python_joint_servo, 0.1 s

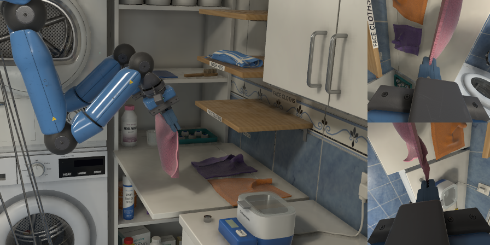R joints 4 8 131 1 -110 -91, 509 -241 273, 49 -2 -87, 87 -4 49, 3. L joints -35 18 117 -16 -108 -66, 516 -17 275, 49 -2 -87, -87 3 -49, 3. Torso joints 804. Base. Camera -9 -1657 677, 35 90 -25, 94 -35 3
right.servo_j([0.068, 0.132, 2.292, 0.016, -1.914, -1.587])
right.gripper.move(0.003)
left.servo_j([-0.608, 0.306, 2.039, -0.277, -1.888, -1.145])
left.gripper.move(0.003)
torso.move(0.804)
base.move(0.000, 0.000, 0.000)

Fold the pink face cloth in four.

right.servo_j([0.072, 0.088, 2.348, 0.014, -1.940, -1.593])
right.gripper.move(0.005)
left.servo_j([-0.632, 0.271, 2.092, -0.279, -1.923, -1.136])
left.gripper.move(0.000)
